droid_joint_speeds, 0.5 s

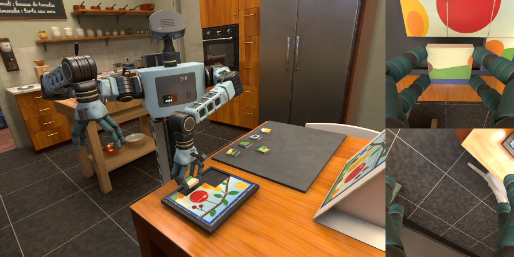R joints 125 68 -108 98 -76 103 145, 451 -363 260, 0 0 -100, 43 91 0, 112, tips 19 -66 131, 19 66 131, -19 66 131, -19 -66 131. L joints 92 -10 -106 58 -80 77 2, 480 -102 62, 0 1 -100, 42 -91 -1, 45, tips 19 31 130, 19 -30 131, -19 -30 131, -19 31 131. Torso joints 638. Base. Camera 1146 -302 526, -88 31 -36, 36 93 -9

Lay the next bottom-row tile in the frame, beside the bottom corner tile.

[0.00, 0.00, 0.00, 0.00, 0.00, 0.00, 0.00, 0.00, 0.000, 0.000, 0.000, 0.000, 0.000, 0.000, 0.000, 0.000, 0.000, 0.000, 0.000, 0.000, -0.03, -0.02, -0.02, -0.05, -0.01, -0.02, -0.02, 0.73, 0.000, 0.000, 0.000, 0.000, 0.000, 0.000, 0.000, 0.000, 0.000, 0.000, 0.000, 0.000, 0.000, 0.000, 0.000, 0.000]
